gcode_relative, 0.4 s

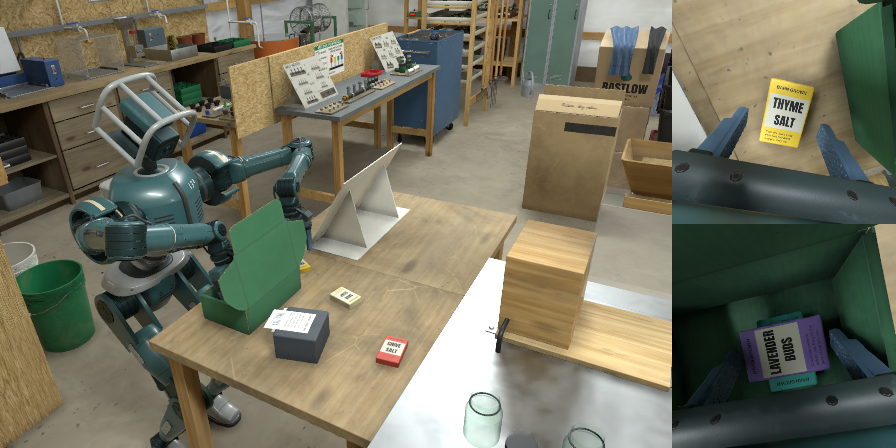R 376 -40 841, 39 2 -92, 4 -100 -1, 101. L 365 222 860, 13 -8 -99, -48 -88 1, 80. Base. Camera 1282 -900 1696, -50 74 -46, 84 54 -4

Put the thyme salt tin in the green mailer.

T1 G91 G1 X-0.9 Y-3.9 Z39.2 A-0.4 B0.0 C0.0 S100.9
T2 G91 G1 X0.7 Y-1.0 Z-11.9
